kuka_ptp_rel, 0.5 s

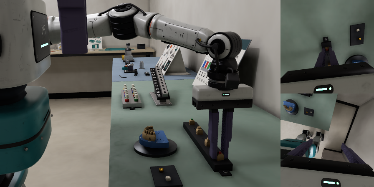R joints 156 68 -102 124 -39 115 -115, 231 -286 323, 0 0 -100, 0 -100 0, 128. L joints 98 -11 -114 47 -66 77 -42, 543 -57 34, 0 0 -100, -100 9 0, 16. Torso joints 353. Base. Camera 246 -646 336, 17 96 -23, 98 -18 -2

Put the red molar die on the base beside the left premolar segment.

R: PTP_REL {A1 0.00, A2 -0.06, A3 0.01, A4 0.00, A5 0.02, A6 -0.03, A7 0.04}
L: PTP_REL {A1 3.91, A2 1.84, A3 2.05, A4 3.00, A5 0.97, A6 2.70, A7 -0.98}
L: GRIP(8.1)
